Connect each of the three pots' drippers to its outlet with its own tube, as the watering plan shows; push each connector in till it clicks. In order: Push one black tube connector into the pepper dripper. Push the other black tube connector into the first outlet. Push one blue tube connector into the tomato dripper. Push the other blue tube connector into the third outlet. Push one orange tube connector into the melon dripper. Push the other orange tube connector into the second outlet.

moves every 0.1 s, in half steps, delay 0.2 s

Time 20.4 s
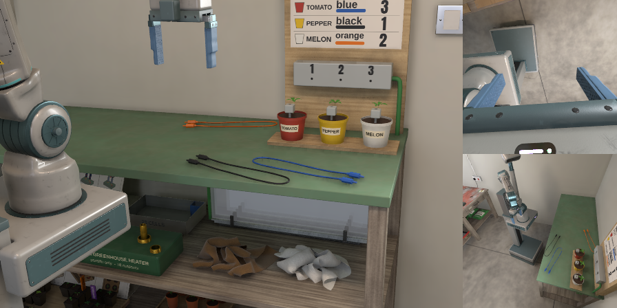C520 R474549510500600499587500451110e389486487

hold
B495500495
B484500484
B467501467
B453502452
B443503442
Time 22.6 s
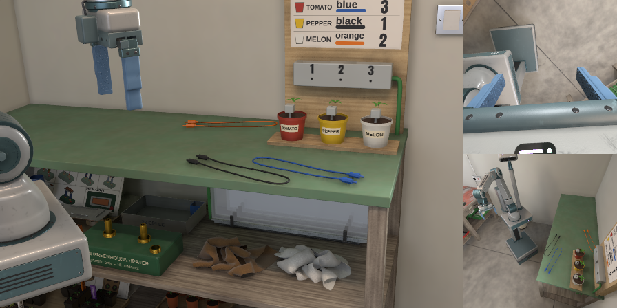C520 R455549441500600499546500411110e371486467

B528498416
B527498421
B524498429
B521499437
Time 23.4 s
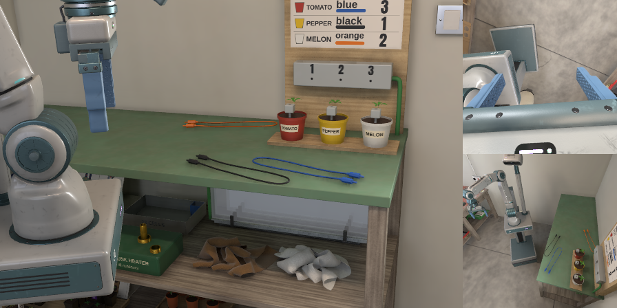C520 R453549421499600500511500401110e384486475

B502500500
B503500511
B506500521
R503500501 B510500531
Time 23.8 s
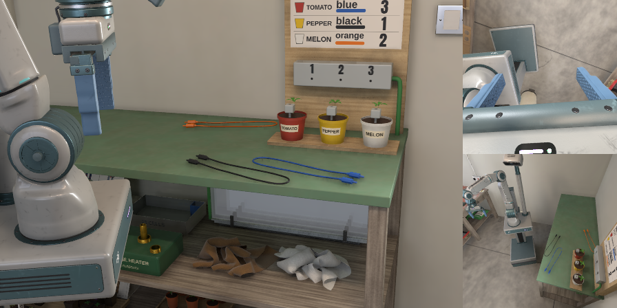C520 R453549419499600500508500400110e387486476

B514500540
B517500549
R501500502 B520501557
B522501564
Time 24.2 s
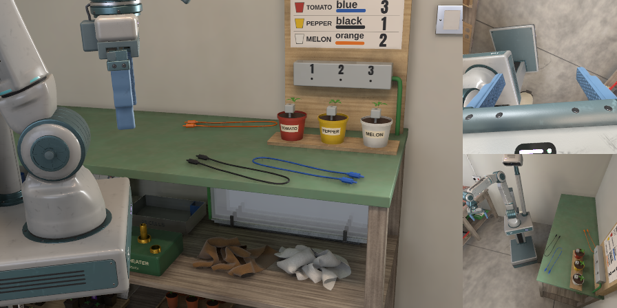C520 R463549425500600500516500401110e390486476

R501500502 B524501570
B526502576
B528502582
B530502587
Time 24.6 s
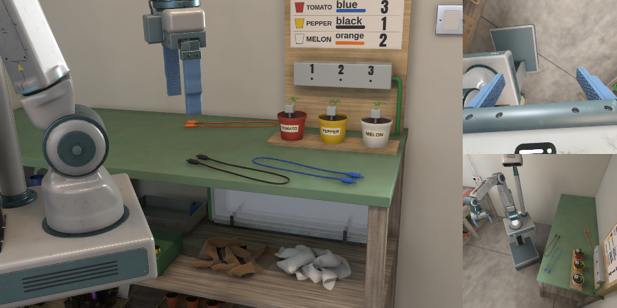C520 R481549439500600499533500406110e400486476

B530502588
B531503592
B531503592
B532503591
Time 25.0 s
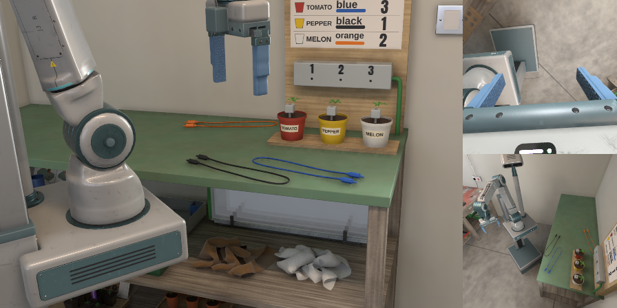C520 R501549462500600499555500416110e413486479

B531503588
B530503586
B528503582
B527502576
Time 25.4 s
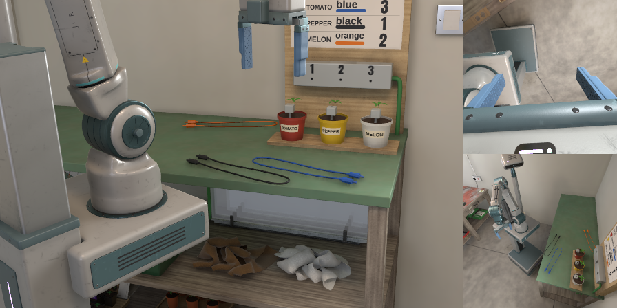C520 R516549495500600499576500435110e429486488

B525502571
B523502564
B520502559
B518501549
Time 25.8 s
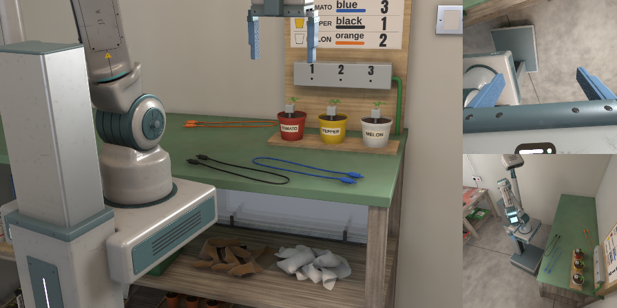C520 R522549521500600499587500451110e437486496

B515501541
B512501532
B508501524
B504501514
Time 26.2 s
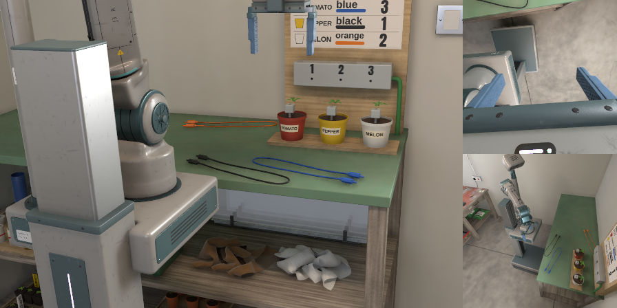C520 R522549537500600499593500462110e441486502

R501500497
hold
hold
hold
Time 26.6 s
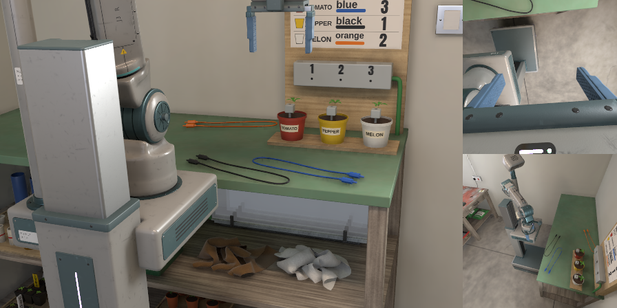C520 R522549539500600499594500465110e442486503

R492508510501506502500 B500500500
R480520521503516505460
R464538541505530511460
R449552559507540515460
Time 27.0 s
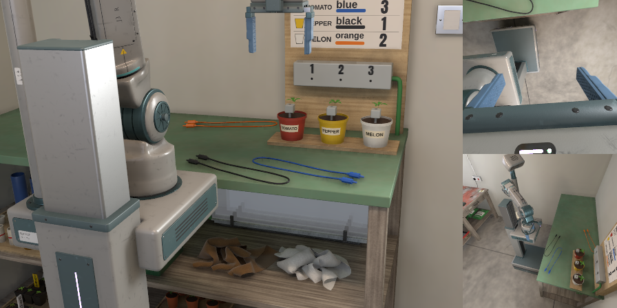C520 R520551541499600500592501460104e442486503

R436568579508552521460
R424578591507560524466
R420584595507566526500
R420584595505566527500
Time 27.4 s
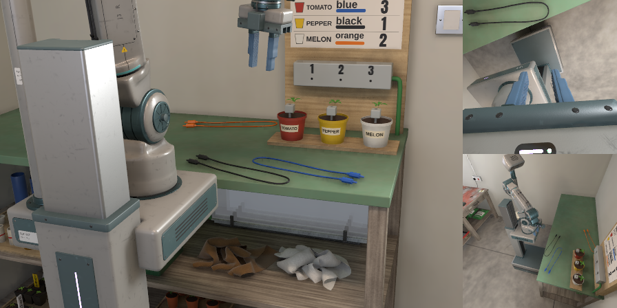C520 R511562553489599506577512437030e442485506

R421582593504564530500
R422580592503562531500
R422580594499560533500
R422580594496560535500
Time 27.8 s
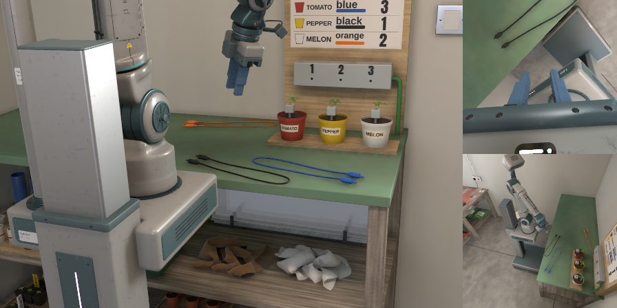C520 R493580574474595518533526409030e446483518

R422580594494560536500
R424580591494558536500
R426580587492556537500
R432580584490554537500
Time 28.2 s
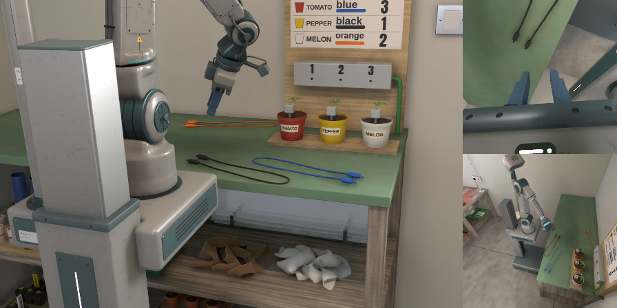C520 R477596593461588528488525404030e453483537

R447580570489548535500
R460580550490542534500
R479572527492536529500
R491560512495526522500
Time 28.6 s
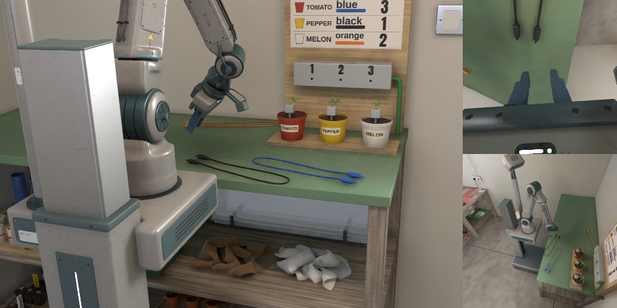C520 R467610606452580535456512411030e458487555

R498542504497516514500
R499528503498510508500
R501514502498506504500
hold
